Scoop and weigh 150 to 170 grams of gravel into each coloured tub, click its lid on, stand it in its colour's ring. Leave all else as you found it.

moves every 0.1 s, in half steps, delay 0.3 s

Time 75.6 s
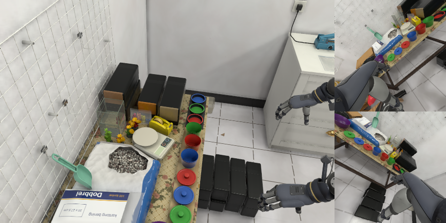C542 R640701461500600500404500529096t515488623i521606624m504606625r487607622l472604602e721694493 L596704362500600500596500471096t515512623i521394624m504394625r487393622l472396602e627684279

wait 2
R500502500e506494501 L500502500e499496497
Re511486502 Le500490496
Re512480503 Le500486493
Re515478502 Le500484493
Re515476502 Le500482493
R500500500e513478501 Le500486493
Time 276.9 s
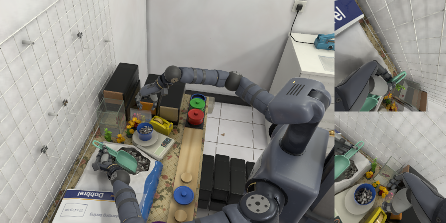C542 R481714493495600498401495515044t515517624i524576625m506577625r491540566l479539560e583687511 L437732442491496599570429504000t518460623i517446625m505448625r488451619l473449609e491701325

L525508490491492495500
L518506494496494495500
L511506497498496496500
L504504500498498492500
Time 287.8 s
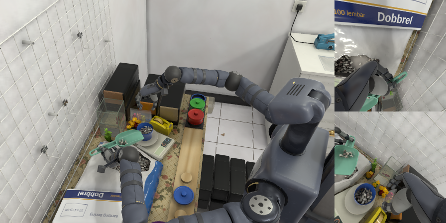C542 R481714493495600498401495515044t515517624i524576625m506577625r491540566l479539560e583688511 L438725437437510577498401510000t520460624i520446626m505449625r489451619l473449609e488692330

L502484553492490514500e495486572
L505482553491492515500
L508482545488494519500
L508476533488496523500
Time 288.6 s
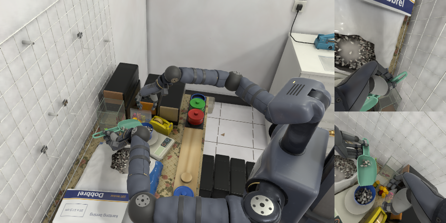C542 R481715493495600498401495515044t515517624i524576625m506577625r491540566l479539560e583687511 L439718455429504570519405525000t520460624i520446626m505449625r489451619l473449609e487688353

L515480509486500522500
L515482509489500517500
L513484506492498514500
L510488504493498512500
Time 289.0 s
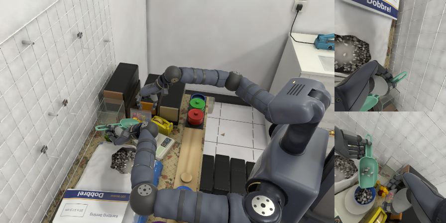C542 R481715493495600498401495515044t515517624i524576625m506577625r491540566l479539560e583687511 L442713457428499570535413535000t520460624i520446626m505449625r489451619l473449609e488685357

L507492504494500510500
L505494503494500510500
L507492504494500510500
L509490505494500510500
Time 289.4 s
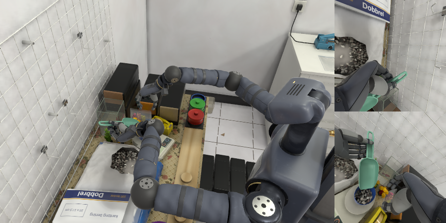C542 R481715493495600498401495515044t515517624i524576625m506577625r491540566l479539560e583687511 L445709458428496569545421541000t520460624i520446626m505449625r489451619l473449609e488683361

L509490505494500510500
L510490504493500512500i499521489m499509496e504480512
L511488505492500514500e506474518
L512484507492500514500e506476520
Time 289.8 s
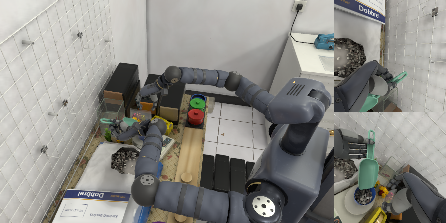C542 R481715493495600498401495515044t515517624i524576625m506577625r491540566l479539560e583687511 L446708459429494570551427545000t520460624i520446626m505449625r489451619l473449609e489682363

L512486507493500512500i499522489m501505498r500501500e507474519
L509492505494500510500e507480516
L505494503496500507500e505482510
L502494501t501472486i500521490m501506497r500503499
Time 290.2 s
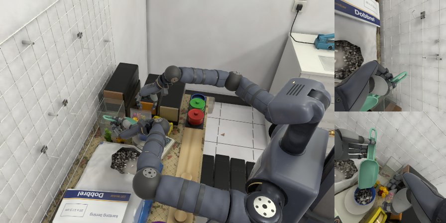C542 R481714493494600498401495515044t515517624i524576625m506577625r491540566l479539560e583687511 L448705461429492570557434549000t520460624i521447625m502449626r489451619l473449609e490678366

hold
hold
hold
L494496499500504500500
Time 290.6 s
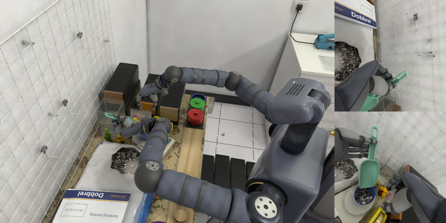C542 R481715493495600498401495515044t515517624i524576625m506577625r491540566l479539560e583688511 L449704461430490571560438551000t520460624i519446625m503449626r488451620l473449609e491674368

L484490495501510498500
L473490483500520496500
L467496470501532494500
L466508456503542492500i500521489m501507496r501503499
L470520449503546492500
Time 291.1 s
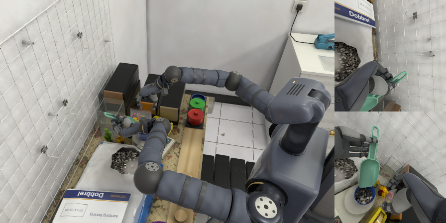C542 R481715493494600498401495515044t515517624i524576625m506577625r491540566l479539560e583688511 L447703461434490574562438548000t520460624i520446625m503449626r488451620l473449609e489673362

L472532447503548492500e498508386
L469540451500550493500e503514403
L462548455499548494500e505530423
L459558460499542494500e505542447
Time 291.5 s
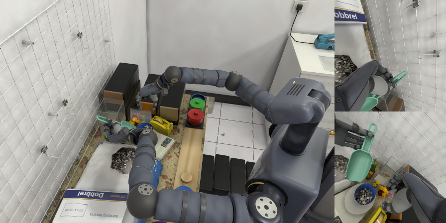C542 R481715493495600498401495515044t515517624i524576625m506577625r491540566l479539560e583688511 L442704454454492588569434530000t520460624i519446625m503449626r489452620l473449609e487674345

L467562470498530496500e501544475
L483562482497516498500e499538490
Re498502499 L501558491495506497500e500538496
L512552496494500499500t500472486i500521490r500502499e502544497
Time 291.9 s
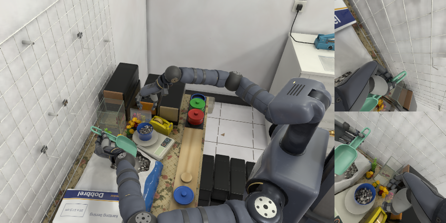C542 R481715493495600498401495515044t515517624i524576625m506577625r491540566l479539560e583688511 L435716444488493599572430504000t520460624i519446625m503449625r489452620l473449609e488682327

L518544494494496499500e503542495
L523540493493494496500e505538491
L529534492490492494500t499472486i499522489e506528487
L533526492489490491500e505518489
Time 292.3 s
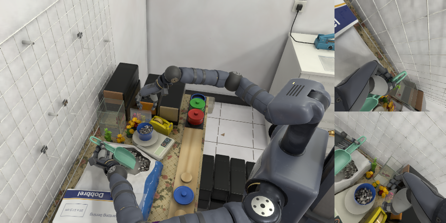C542 R481714493494600498401495515044t515517624i524576625m506577625r491540566l479539560e583687511 L436728442492497600571429504000t520460624i520446625m503449626r489452620l473449609e489690326

L533520492489490491500e503506492
L531516491489492491500
L526510492493492493500
L520508494495494497500
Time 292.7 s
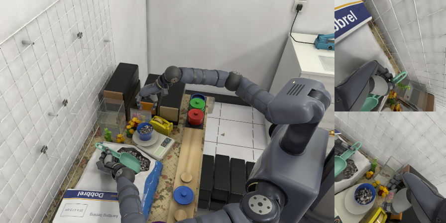C542 R481715493495600498401495515044t515517624i524576625m506577625r491540566l479539560e583688511 L441735440486505599566426513000t520460624i521446625m503449625r488452620l473449609e490695324

L513506498498498496500
L506504499499498494500
L497502501497498489500
L488500500499498483500
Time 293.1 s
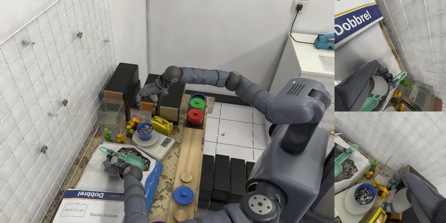C542 R481715493495600498401495515044t515517624i524576625m506577625r491540566l479539560e583687511 L446737439481510598562424520000t521460624i521446625m503449625r488452620l473449609e490694324

L478500498499494478500
L471498494498492477500
L471498489498490477500
L472500485499488478500t498472486r501504498
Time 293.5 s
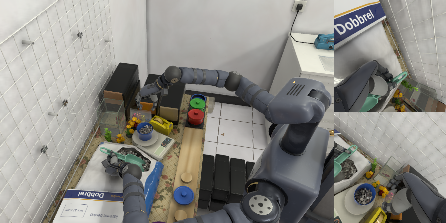C542 R481715493495600498401495515044t515517624i524576625m506577625r491540566l479539560e583688511 L444737439480513597554419522000t520460624i521447625m503449626r488451620l473449609e489691325

L474502481502486478500e499482502
L477502481503486476500
L481502481503486476500
L485502479506486475500
